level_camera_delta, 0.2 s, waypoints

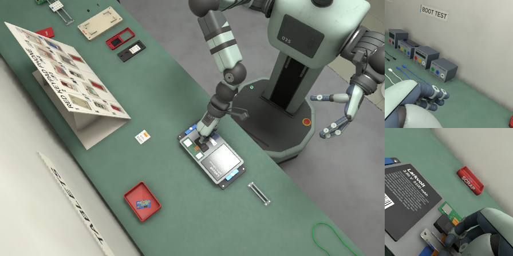R 33 1043 408, 5 99 -9, -75 -2 -66, 3, tips 14 27 90, 16 48 92, 5 38 53, -8 37 47. L 309 752 353, -87 48 -7, -14 -11 98, 81, tips 13 10 103, 18 -89 104, 3 -89 105, -11 -90 102. Base. Camera 1911, -2 92 39, 100 2 0

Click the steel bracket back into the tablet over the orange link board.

R501516502502500500497t503523486i504479484m500500500r500500500 L499501499500500500500 B500500500
